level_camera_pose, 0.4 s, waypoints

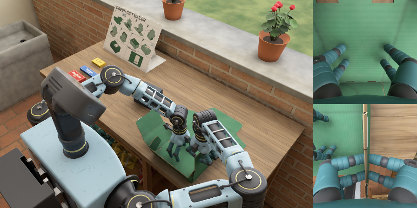R 172 927 654, 3 100 -3, 71 -4 -70, 0, tips 19 -2 107, 19 12 106, -19 12 105, -19 -1 106. L 108 1027 766, 9 99 -7, 70 -1 71, 73, tips 19 45 131, 19 -44 129, -19 -43 131, -19 43 131. Base. Camera 1045, 0 69 72, 100 0 0
R543732413503600497571496430000t500500500i500500500m500500500r500500500 L527757442509599493570499571073t500500500i500500500m500500500r500500500 B500500500

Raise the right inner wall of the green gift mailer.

R557736401479596519568528432000t500505495i500493495m500493495r500509491 L527760441510599491571500571069t500498501i500502502
